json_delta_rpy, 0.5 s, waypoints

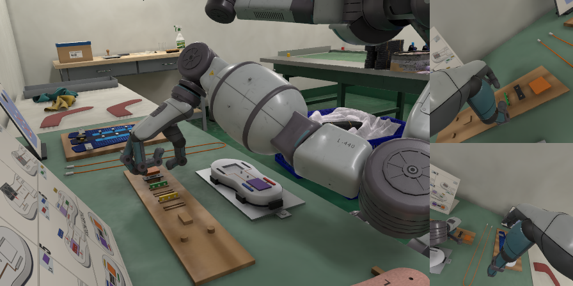R 654 -172 439, 0 0 -100, 100 0 0, 119, tips 21 -14 152, 30 130 154, 6 130 155. L 759 38 47, 1 0 -100, -98 -22 -1, 24, tips 24 -27 133, 25 -89 135, 9 -54 92. Camera 795 776 351, -21 -92 -32, -97 24 -7

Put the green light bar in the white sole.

{"right": {"position": {"x": -0.3, "y": 0.6, "z": 0.2}}, "left": {"position": {"x": 0.1, "y": 0.5, "z": -29.0}, "rotation": {"roll": 0.3, "pitch": -0.1, "yaw": 0.2}, "grip": 0.22, "thumb": {"thumb_x": 0.0, "thumb_y": -0.1, "thumb_z": -0.1}, "index": {"index_x": -0.1, "index_y": 0.1, "index_z": 0.0}, "middle": {"middle_x": 0.0, "middle_y": 0.0, "middle_z": 0.1}}}
